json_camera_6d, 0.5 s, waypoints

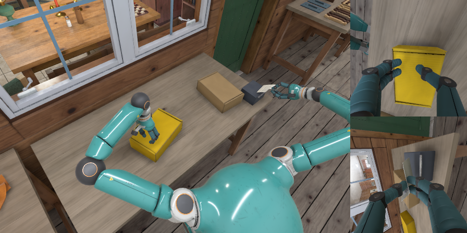R 568 -153 1240, -60 -20 77, 30 84 45, 0, tips 0 -9 145, 12 4 145, -12 4 145. L -125 96 1004, 3 66 75, -83 -40 38, 29, tips 0 24 145, 12 -23 147, -12 -23 147. Base. Camera 1006, 4 -62 -79
{"right": {"position": [0.568, -0.153, 1.240], "rotation": [0.741, -0.504, 0.444, 0.300, 0.840, 0.453], "gripper": 0.000, "thumb": [0.000, -0.009, 0.145], "index": [0.012, 0.004, 0.145], "middle": [-0.012, 0.004, 0.145]}, "left": {"position": [-0.125, 0.096, 1.004], "rotation": [-0.550, 0.642, -0.534, -0.834, -0.398, 0.381], "gripper": 0.029, "thumb": [0.000, 0.024, 0.145], "index": [0.012, -0.023, 0.147], "middle": [-0.012, -0.023, 0.147]}, "base": [0.000, 0.000, 0.000]}

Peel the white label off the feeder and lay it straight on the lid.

{"right": {"position": [0.561, -0.162, 1.226], "rotation": [0.719, -0.522, 0.459, 0.311, 0.832, 0.460], "gripper": 0.000, "thumb": [0.000, -0.007, 0.144], "index": [0.012, 0.001, 0.144], "middle": [-0.012, 0.001, 0.144]}, "left": {"position": [-0.125, 0.096, 1.004], "rotation": [-0.550, 0.642, -0.534, -0.834, -0.398, 0.381], "gripper": 0.029, "thumb": [0.000, 0.024, 0.146], "index": [0.012, -0.022, 0.147], "middle": [-0.012, -0.022, 0.147]}, "base": [0.000, 0.000, 0.000]}
